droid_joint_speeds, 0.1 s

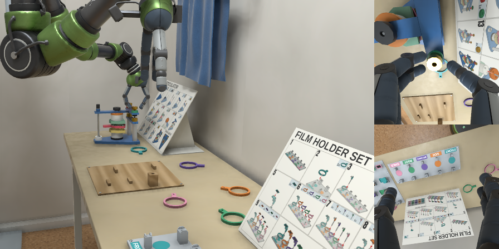R joints 38 -4 135 -35 -105 -138, 301 -469 402, 0 1 -100, 14 99 1, 126, tips 0 -75 146, 12 74 147, -12 74 147. L joints 42 18 68 34 -67 116, 506 530 171, -5 0 -100, 97 -25 -5, 32, tips 0 25 145, 12 -24 147, -12 -25 146. Torso joints 840. Base. Camera 87 -1195 481, 35 91 -22, 93 -35 3

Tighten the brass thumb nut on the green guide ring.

[0.00, 0.00, 0.00, 0.00, 0.00, 0.00, 0.00, 0.000, 0.000, 0.000, 0.000, 0.000, 0.000, 0.000, 0.000, 0.000, -0.14, -0.13, 0.16, -0.88, 0.54, 1.73, 0.74, 0.000, 0.000, 0.000, 0.000, 0.000, 0.000, 0.000, 0.000, 0.000, 0.000, 0.000, 0.000, 0.00]
